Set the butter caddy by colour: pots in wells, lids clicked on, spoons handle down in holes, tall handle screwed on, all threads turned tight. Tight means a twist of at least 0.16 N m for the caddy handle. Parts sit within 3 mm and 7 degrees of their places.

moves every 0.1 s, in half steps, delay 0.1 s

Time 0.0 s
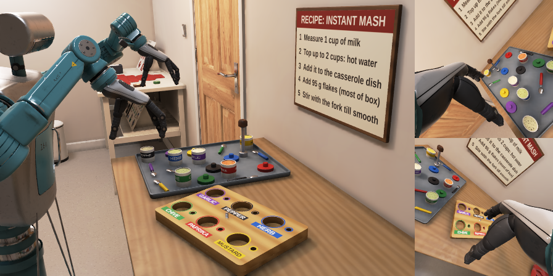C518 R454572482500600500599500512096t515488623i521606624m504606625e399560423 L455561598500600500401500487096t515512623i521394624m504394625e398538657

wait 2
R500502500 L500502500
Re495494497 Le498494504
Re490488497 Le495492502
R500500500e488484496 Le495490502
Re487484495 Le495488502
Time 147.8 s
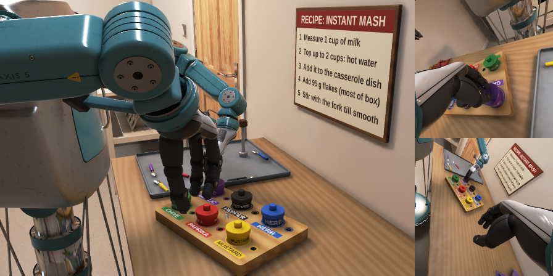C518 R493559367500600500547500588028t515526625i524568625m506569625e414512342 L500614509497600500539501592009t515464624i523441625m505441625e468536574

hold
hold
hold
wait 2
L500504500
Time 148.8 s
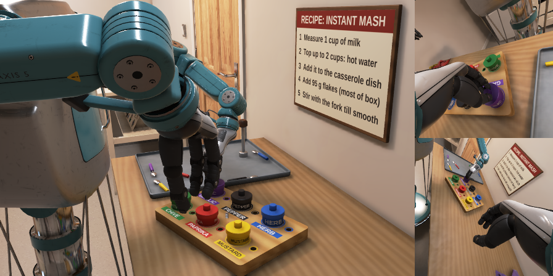C518 R493559367500600500547500588028t515526625i524568625m506569625e414512342 L500614509497600500539501592012t515466624i524439626m505440625e468536574

Lt500501500i499498500m500498500
Lt500502500i499498500m500498500
Lt500506500i500494500m500494500
Lt500507500i501493500m501493500
Li501495500m501495500
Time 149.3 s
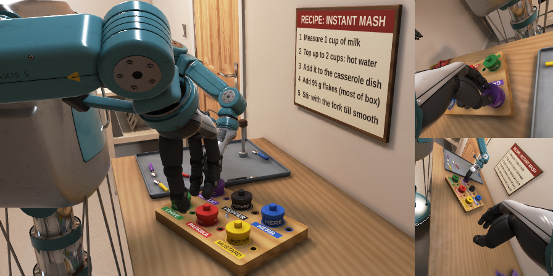C518 R493559367500600500547500588028t515526625i524568625m506569625e414512342 L500614509497600500539501592023t514472624i523433626m505434625e468536574

hold
L500496500
L500470500e503478508
L499438502e502460519
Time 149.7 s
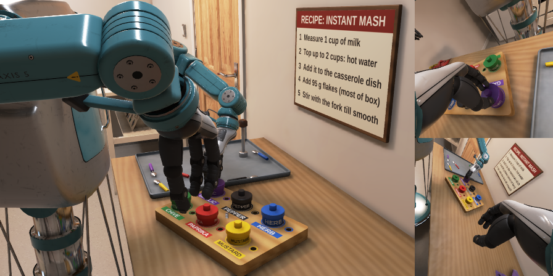C518 R493559367500600500547500588028t515526625i524568625m506569625e414512342 L500612509497600500539501592028t514474624i524431626m506432625e468535575

L492410507e495448531
L485398517499500502500e486444540
L474398529e475444550
L460408543e462448557
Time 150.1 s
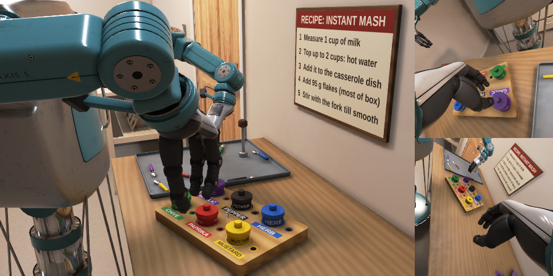C518 R493559367500600500547500588028t515526625i524568625m506569625e414512342 L497592512497600500539501592028t514474624i524431626m506432625e465523584

L447430556
L443452563
L451478553
L465498538
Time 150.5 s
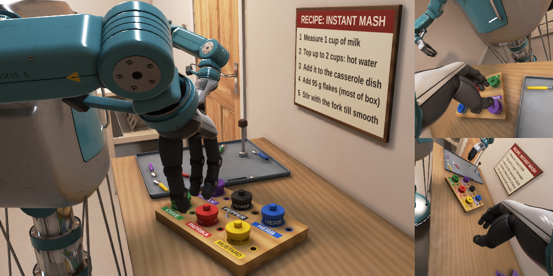C518 R493559368500600500547500588028t515526625i524568625m506569625e414512342 L486580524497600500539501592028t514474624i524431626m506432625e454517597

L481506520
hold
hold
hold
Lt501502501i500499500m500501500
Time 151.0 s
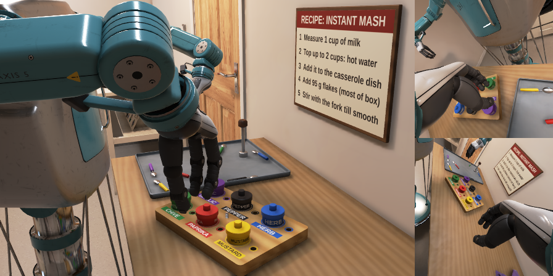C518 R493559367500600500547500588028t515526625i524568625m506569625e414512342 L483581527497600500539502592028t514474624i524431626m506432625e451517598

Lt500509502i499489502m500508496
Lt500522502i496476502m499521478
Lt501529500i496470499m500522462
Lt501528497i495476496m500512461
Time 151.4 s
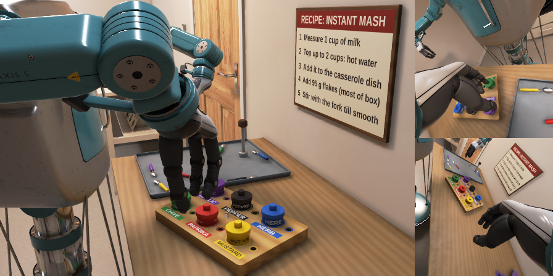C518 R493559367500600500547500588028t515526625i524568625m506569625e414512342 L483581527497600500539502592056t515500626i520403627m505455593e451517598

Li495487496m501504474
Lm501500489
Lm500501495
Lm500500498
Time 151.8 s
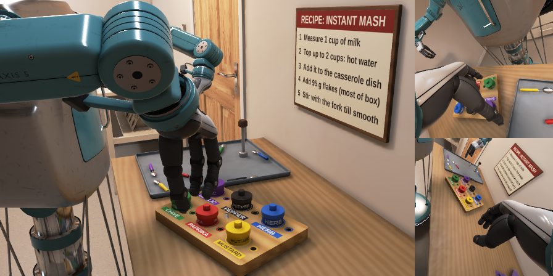C518 R493559367500600500547500588028t515526625i524568625m506569625e414512342 L483581527497600500539502592072t515512623i516395624m506456575e451517598

hold
L498500499
L497500496499500502500
L496502491496500503500
L493502487495500502500e497516501
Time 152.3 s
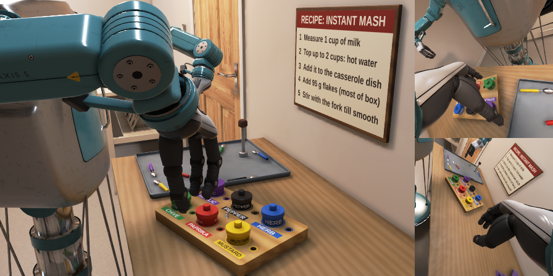C518 R493559367500600500547500588028t515526625i524568625m506569625e414512342 L483581526496600499539503592072t515512623i516394624m506456574e451518598

L489502486494500504500e495524502
L488500483492500503500e496524500
L488500480491500504500e492526503
L486502479488498505500e490532502
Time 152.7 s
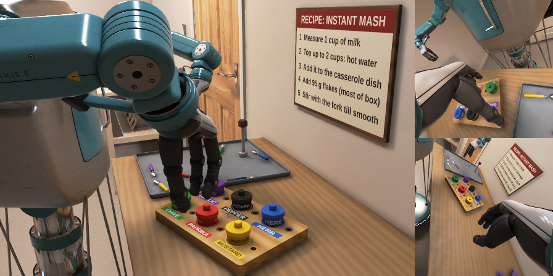C518 R493559367500600500547500588028t515526625i524568625m506569625e414512342 L480581522493600493539509592072t515512623i516394624m506456574e450523598

L483502480488498505500e488536501
L483500480488496505500e486538502
L483500480487496507500e484540501
L484498483487494507500e479542501
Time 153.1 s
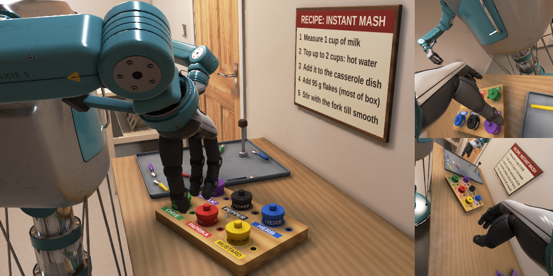C518 R493559367500600500547500588028t515526625i524568625m506569625e414512342 L477581518489598485536519591072t515512623i516394624m506456574e448531599

L482498487486494506500e474544503
L482498491485492508500e470546503
L483498494487490509500e465544503
L483500498487488507500e461542503
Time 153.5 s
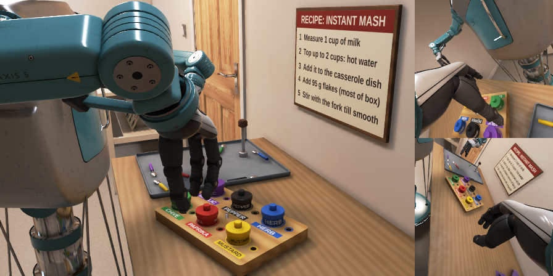C518 R493559367500600500547500588028t515526625i524568625m506569625e414512342 L473581515485595474529530591072t515512623i516394624m506456574e441540599

L483500503489486508500e456542503
L484500510488486510500e452540503
L486502515491484509500e449536503
L485504521493482510500e445532503
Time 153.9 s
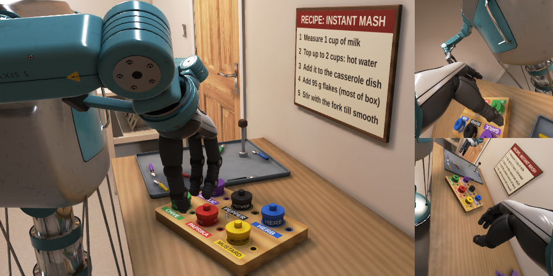C518 R493559367500600500547500588028t515526625i524568625m506569625e414512342 L469581517482592465517538591072t515512623i516394624m506456574e431548600

L482506527495482509500e440526503
L481506533497482510500e437522504
L481508537500480509500e437516504
L481510542502480510500e436512506
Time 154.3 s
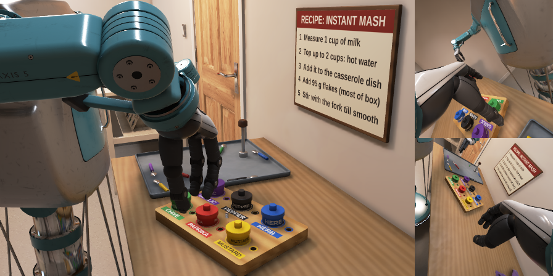C518 R493559367500600500547500588028t515526625i524568625m506569625e414512342 L466582523481590460501541591072t515512623i516394624m506456574e418553601

L477510545502480510500e437504504
L476510548504480509500e436500503
L475510550508480511500e437494504
L472510551510482512500e442490504
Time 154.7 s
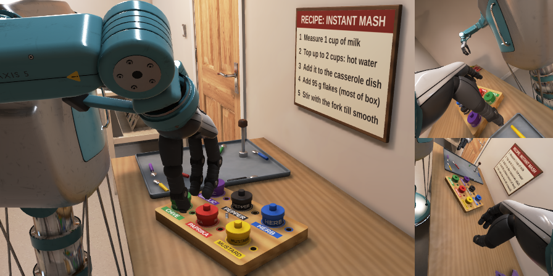C518 R493559367500600500547500588028t515525625i524568625m506569625e414512342 L460584535481590460482537591072t515512623i516394624m506456574e404553602

L470508550511484510500e444484505
L470506550513484509500e448478505
L470504550513486509500
L470502550513486509500
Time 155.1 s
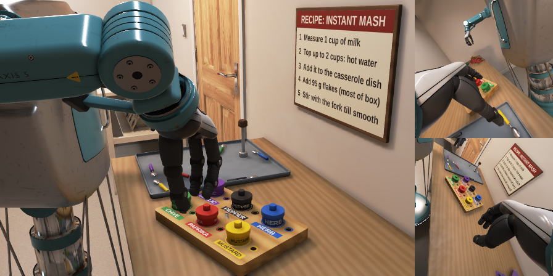C518 R493559367500600500547500588028t515526625i524568625m506569625e414512342 L454585546479592466470527591072t515512623i516394624m506456574e393549603

L471502548515488510500e460472504
L471500544515490510500e467466508
L473498540513492509500e470466507
L475498537513492509500e473470504
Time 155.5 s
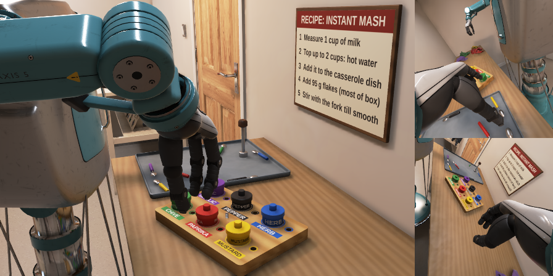C518 R493559367500600500547500588028t515526625i524568625m506569625e414512342 L448585555476593473462517591072t515512623i516394624m506456574e384543604

L477496533513494509500e478472504
L478496529512494506500e479474503
L482496527511496505500e483476503
L484496523509496505500e486478502
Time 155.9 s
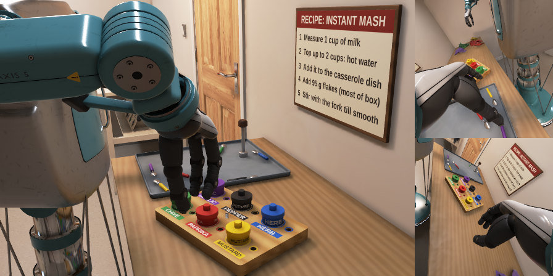C518 R493559367500600500547500588028t515526625i524568625m506569625e414512342 L444585562473594480457507590072t515512623i516394624m506456574e380538605

L488496519509498505500e491478504
L490496515507498504500e495486502
L493496510505498503500e495486502
L495498506e497490501
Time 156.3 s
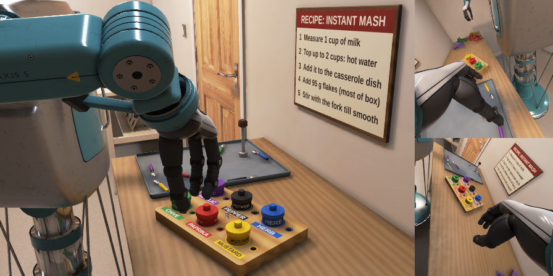C518 R493559367500600500547500588028t515526625i524568625m506569625e414512342 L441584565471594485455501589072t515512623i516394624m506456574e378534605

L498500504502500501500e499494502
Le500502500
hold
hold
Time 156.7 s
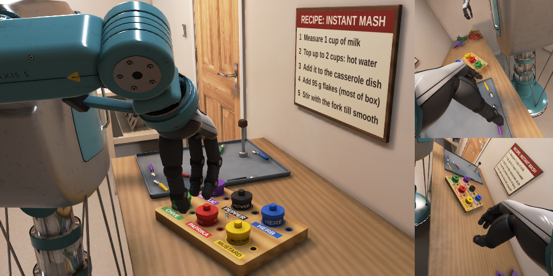C518 R493559367500600500547500588028t515526625i524568625m506569625e414512342 L441584566471594485455500589072t515512623i516394624m506456574e378534605

hold
L500508500t500499500i500501500
L500518500t500495502i500505502m500500499e502512496
L498522499t500498501i500502501m500501500e499520493
L498522499t500494501i500504500m500501500e497520492
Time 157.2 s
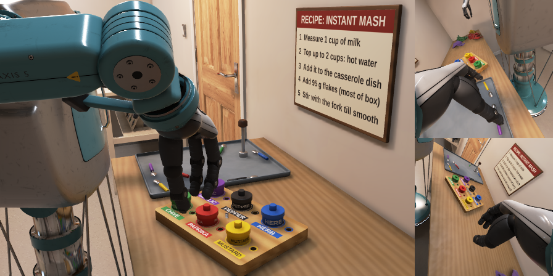C518 R493559367500600500547500588028t515526625i524568625m506569625e414512342 L441586566471594485455500589067t515509624i516399625m506456574e378536605

L500520500t500495501i500503501e499518493
L500520500t500491502i500505501m500500498e501516494
L500520500t500497500i500500499m500499500e500512496
L500522500t500497499
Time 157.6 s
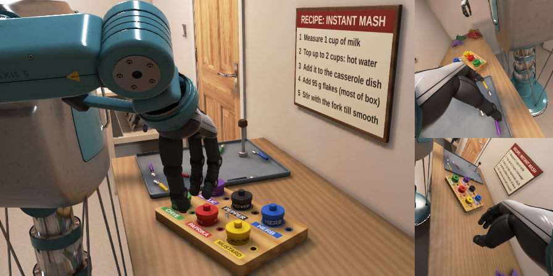C518 R493559367500600500547500588028t515526625i524568625m506569625e414512342 L441591565471594485455500589057t515503625i516404627m506457573e378539603

L500522500t499497499i499501499
L500520500t499500499i499503500
L500520500500500500500t500497500i500504500
L500520500i500504500
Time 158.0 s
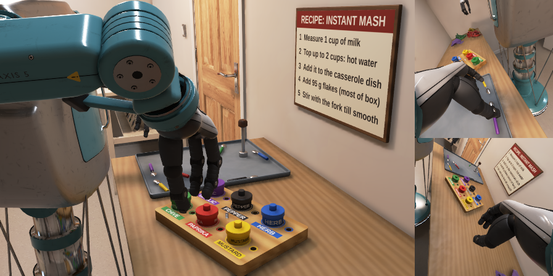C518 R493559367500600500547500588028t515526625i524568625m506569625e414512342 L441595565471594485455500589054t515500625i515406626m506456574e378540603

L500520500t500497499i500503499
L500522500t500497497i500504496
L500522500t500496495i500505493
L500520500t500495493i500504492
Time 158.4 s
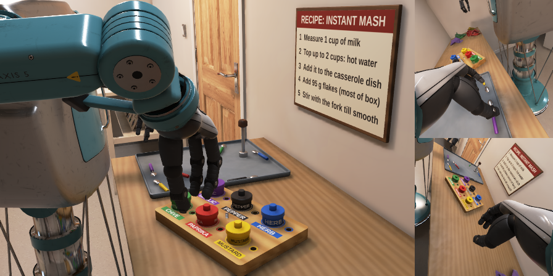C518 R493559367500600500547500588028t515526625i524568625m506569625e414512342 L441600565470594485455500589044t515494622i515414622m506456574e379541603

L500520500t500497494i500504492
L500520500t500495491i500504492
L500522500t500495491i500504492
L500522500t500495492i500504494
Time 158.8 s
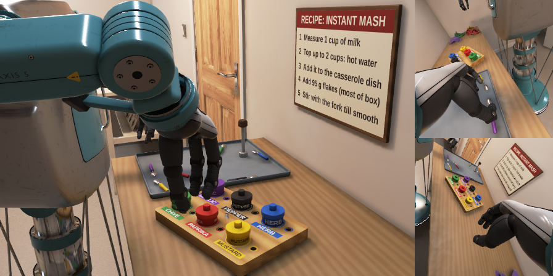C518 R493559367500600500547500588028t515526625i524568625m506569625e414512342 L441604565470594485455500589036t516489613i515419612m506456574e380542603

L500520500t501495495i501504497
L500520500t501495497i501505499
L500520500t501495499i501505500
L500522500t500499500i500501500
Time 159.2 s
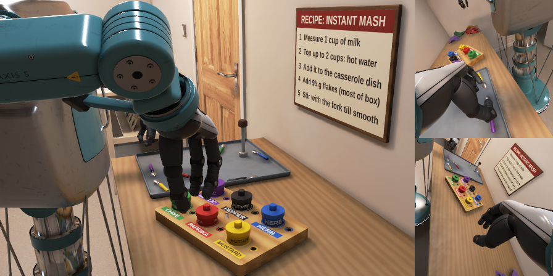C518 R493559367500600500547500588028t515526625i524568625m506569625e414512342 L441609565470594485455500589026t516481606i517426608m506456574e380543603

L500522500t500497499i500503499m500500499
L500520500t500497500i500505500m500501500e506502501
L500520500t500496500e506502501
L500520500t501495500i501504500m500500501e506504501
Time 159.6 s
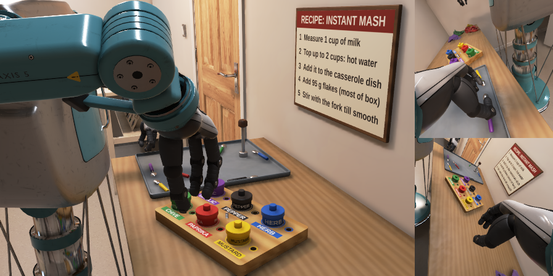C518 R493559367500600500547500588028t515526625i524568625m506569625e414512342 L441613565470594485455500589021t516479606i517430607m506457574e382544603

L500520500t501494500i501505500
L500520500t501495500i501505500
L500520500t500493500i500505500
L500522500t500497500i500505500
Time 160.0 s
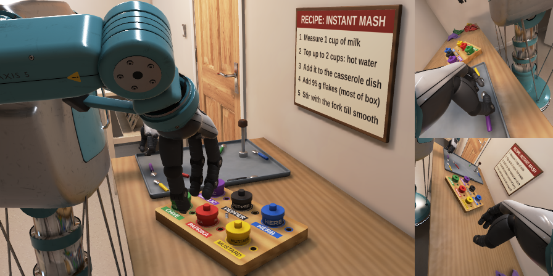C518 R493559367500600500547500588028t515526625i524568625m506569625e414512342 L441617565470594485455500589011t517472606i518435608m506456575e383546602

L500522500t500494500i500505500
L500520500t500499500i500505500
L500520500t501499500i501505500
L500522500t501498500i501505500
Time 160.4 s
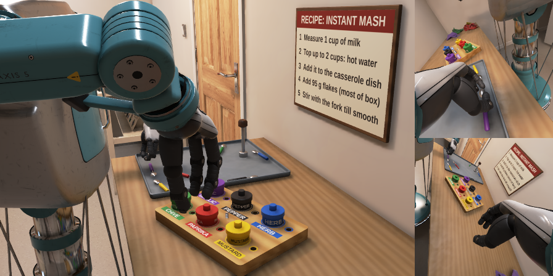C518 R493559367500600500547500588028t515526625i524568625m506569625e414512342 L441622565470594485455500589004t517467606i518441608m506456575e383548601

L500526500t500497500i500505500
L500526500t499496500i500505500
L500516500t500496500i501504500
hold
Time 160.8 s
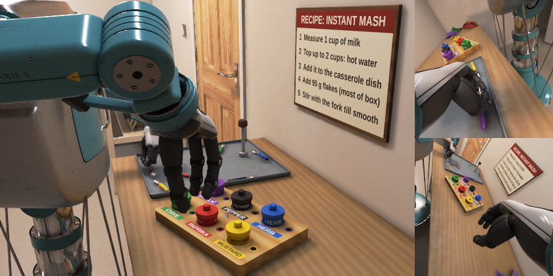C518 R493559367500600500547500588028t515526625i524568625m506569625e414512342 L441627565470594485455500589000t517464607i519447608m506456575e384551600

Lt500497500
L500500500t500496500i500501500
Lt500496500
Lt500499499i500502499
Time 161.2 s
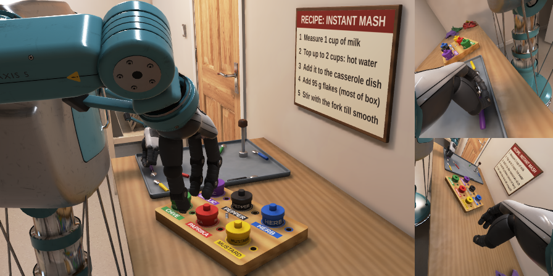C518 R493559367500600500547500588028t515526625i524568625m506569625e414512342 L441627565471594485455500589000t518461607i520448608m506456575e384551600

Lt500498498i500503498m500500498
Lm500500497
Lm500500497
Lm500500497
Lm500500497
L500502500
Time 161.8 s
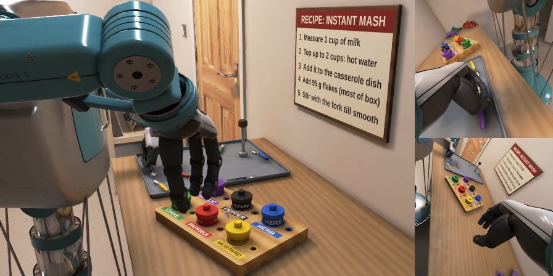C518 R493559367500600500547500588028t515526625i524568625m506569625e414512342 L441627565471594485455500589000t517460606i519449608m506456570e384551600

L502514501m500500498
L502528501
L502530501
L502524501t501499499
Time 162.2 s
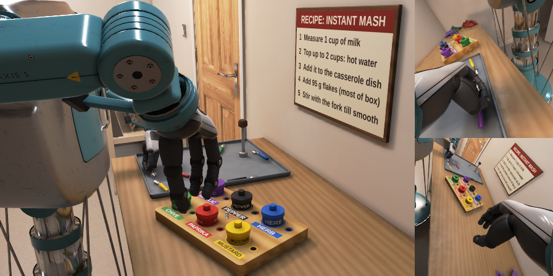C518 R493559367500600500547500588028t515526625i524568625m506569625e414512342 L441632566470594485455500589000t517460606i519449608m506456568e385554599

L507512504
L515504510
L521500511t500498499
L521500511i501501499
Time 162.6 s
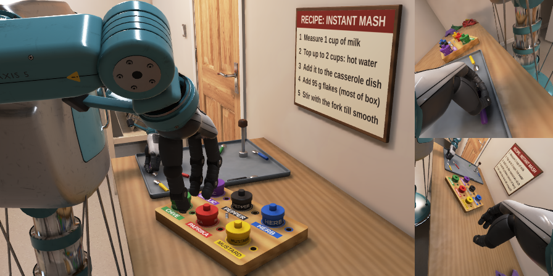C518 R493559367500600500547500588028t515526625i524568625m506569625e414512342 L444634567470594485455500589000t518461606i519449608m506456568e388556598

L521500511t500496498i501503498
L519500512t500497499i500502499m500500498
L512500506i500503499
hold
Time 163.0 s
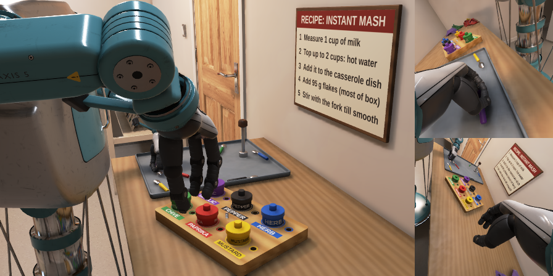C518 R493559367500600500547500588028t515525625i524568625m506569625e414512342 L448633569471594485455500589000t517460606i519449608m506456567e391557598

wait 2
Lt501496498i501503498m500499499
Lt501495497i501504497m500499498
Li501505497m500499498
Lt501494497m500500498
Li500506497
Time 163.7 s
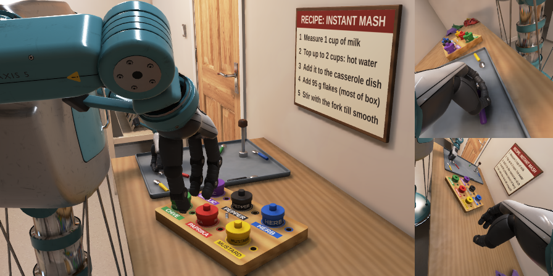C518 R493559367500600500547500588028t515526625i524568625m506569625e414512342 L448634569471594485455500589000t518460606i520450607m506455564e391557598

Lt501495498i500504498m500500498
L500496500500498500500t500499499i500501499m500500499
L496482500501488498500i500500499m500500502
L494468499503476495500m500500502
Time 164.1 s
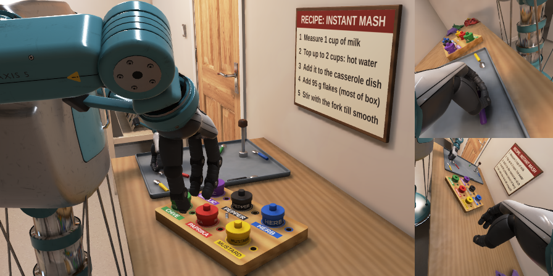C518 R493559368500600500547500588028t515526625i524568625m506569625e414512342 L447631569472595484450500587000t517461606i519449607m506455564e389556599

L496472500506458492500t500500499i500499499m500499503
L497482501509442491500t500502500i500496500m500500504
L499488502512436490500t500505501i499492501m500501505
L500490504512436490500t500503501i499494501m500501508
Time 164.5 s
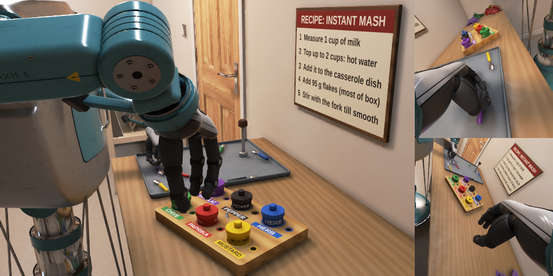C518 R493559367500600500547500588028t515526625i524568625m506569625e414512342 L447627569484597482423499564000t517463606i519444607m506456568e374551596

L502490505513436491500t500504500i499494500m500501506
L504492504514436494500e432516434
L505492503514436494500t500504500i499497500e439540409
L506494505515436496500t500504500i499497500e450562381
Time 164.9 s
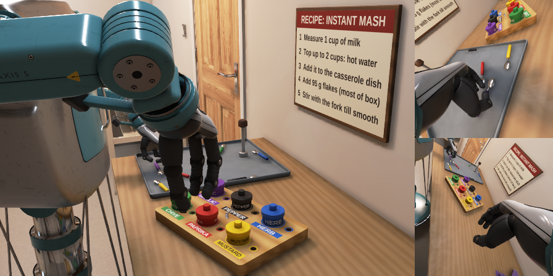C518 R493559368500600500547500588028t515526625i524568625m506569625e414512342 L449626570497599487402500522004t517467606i518438608m506457574e360554582

L508496506516434499500i500497500
L508500506517436502500t501502500i500497500
L507510504514448503500e507554389
L505516503510462503500t500501500e513534430
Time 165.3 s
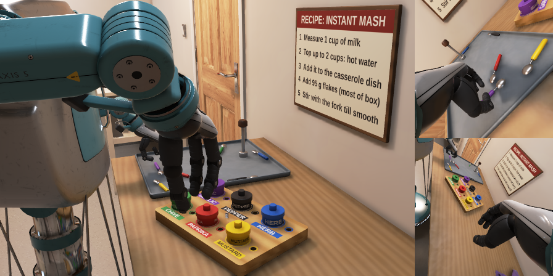C518 R493559367500600500547500588028t515526625i524568625m506569625e414512342 L450626572500600498403500477009t518470606i518435608m506457574e356568556

L504514502506478501500e508518466
Li500501500e505508487
hold
hold
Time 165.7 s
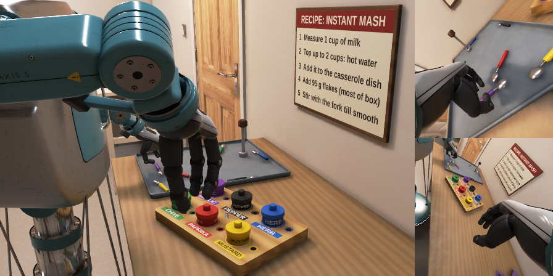C518 R493559367500600500547500588028t515526625i524568625m506569625e414512342 L451627572500600500405500468009t517470606i518435608m506457574e357570551

hold
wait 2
L499518497e500496513
L500536496500502500500e502494523
L501536498e503496521
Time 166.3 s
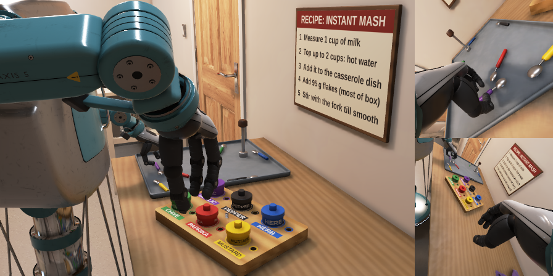C518 R493559367500600500547500588028t515526625i524568625m506569625e414512342 L451631572500600500405500469009t517470606i518435608m506457574e357569553

L500524500e504498515
Le500498509
hold
hold
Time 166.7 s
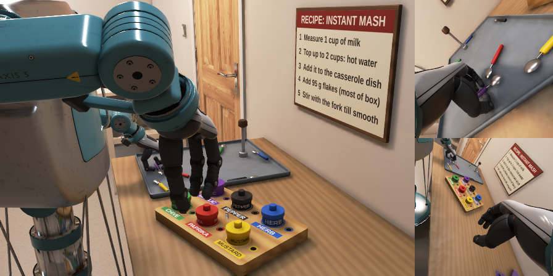C518 R493559367500600500547500588028t515526625i524568625m506569625e414512342 L451634572500600500405500469009t517470606i518436607m506457574e358569556

L500502500t500498500i500502500
Lt500495500i500505500
hold
Li500504500
Li500504500
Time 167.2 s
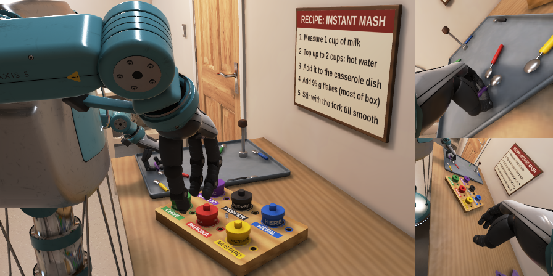C518 R493559367500600500547500588028t515526625i524568625m506569625e414512342 L451634572500600500405500469002t517466606i518440607m506457574e358569556

Lt500499500
Lt500501500i500501500
Lt501498498i501503498m500500498
Lt501494496i501506497m500500497
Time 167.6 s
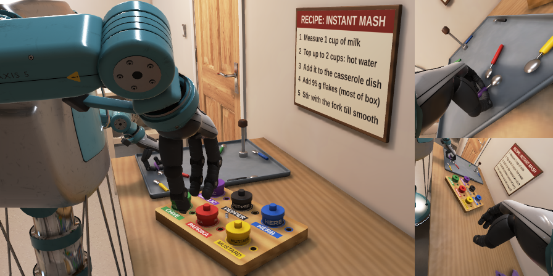C518 R493559367500600500547500588028t515526625i524568625m506569625e414512342 L451634572500600500405500469002t518466606i519442607m506457573e358569556

Lm500500497
Lt501492497i501507498m500500497
Lm500500497
Lm500500497
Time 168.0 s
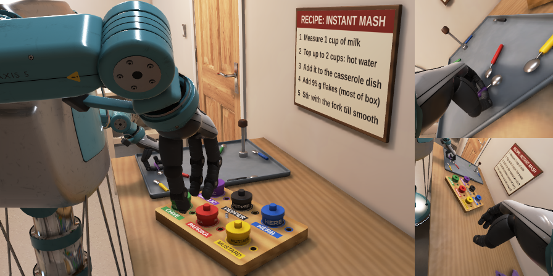C518 R493559367500600500547500588028t515526625i524568625m506569625e414512342 L451634572500600500405500469000t518465605i519443607m507456569e358569556

Li501507497m500500497
Lm500500497
hold
Lm500500497
L500498500500502500500
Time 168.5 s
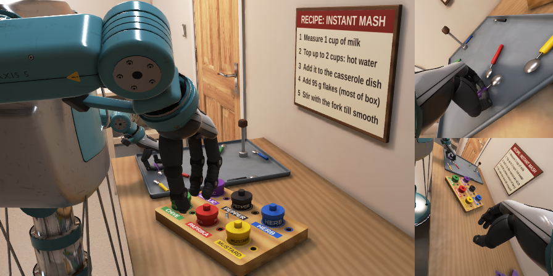C518 R493559367500600500547500588028t515526625i524568625m506569625e414512342 L451634572500600500405500469000t518465606i519443607m507456565e358569556

L503482499500514500500
L510462498500528500500m500499499
L520460496499544502500
L529470492497558501500
